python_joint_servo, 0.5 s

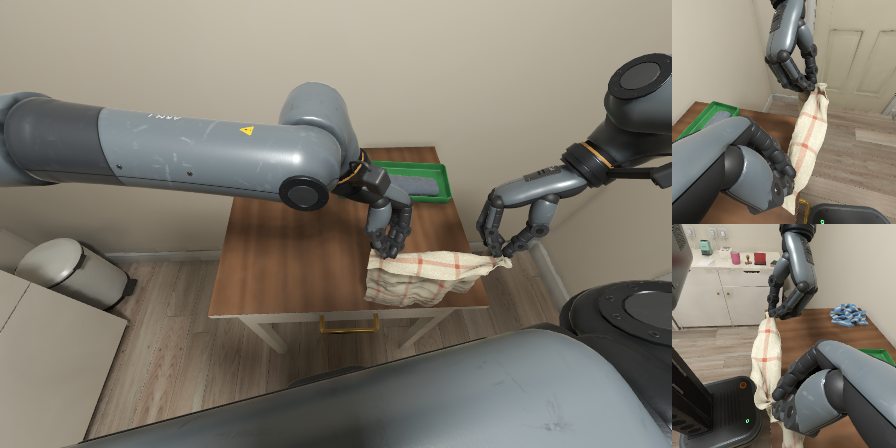R joints 47 139 -59 140 156 -63 -45, 259 -319 1063, -48 13 -87, 58 79 -21, 0, tips 17 42 122, 24 56 124, 6 56 124, -13 52 121. L joints 89 41 -76 129 95 -54 50, 296 -136 1064, -50 6 -87, -39 88 28, 0, tips 17 -44 121, 24 -53 123, 6 -56 123, -13 -52 121. Torso joints 696. Base. Head -13 56. Camera 119 -16 1438, 54 -12 -83, -22 -98 0
right.servo_j([0.826, 2.432, -1.038, 2.435, 2.725, -1.095, -0.791])
right.gripper.move(0.000)
right.move_thumb(0.017, 0.042, 0.122)
right.move_index(0.024, 0.056, 0.124)
right.move_middle(0.006, 0.056, 0.124)
right.move_ring(-0.013, 0.052, 0.121)
left.servo_j([1.551, 0.721, -1.326, 2.254, 1.660, -0.940, 0.880])
left.gripper.move(0.000)
left.move_thumb(0.017, -0.044, 0.121)
left.move_index(0.024, -0.053, 0.123)
left.move_middle(0.006, -0.056, 0.123)
left.move_ring(-0.013, -0.052, 0.121)
torso.move(0.696)
base.move(0.000, 0.000, 0.000)
head.move(-0.223, 0.985)

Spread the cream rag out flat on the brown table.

right.servo_j([0.847, 2.392, -1.088, 2.415, 2.680, -1.078, -0.791])
right.move_thumb(0.019, 0.052, 0.118)
right.move_index(0.023, 0.049, 0.122)
right.move_middle(0.006, 0.053, 0.123)
left.servo_j([1.541, 0.697, -1.354, 2.227, 1.620, -0.925, 0.873])
left.move_thumb(0.018, -0.050, 0.118)
left.move_index(0.023, -0.049, 0.122)
left.move_middle(0.006, -0.054, 0.123)
left.move_ring(-0.013, -0.053, 0.121)
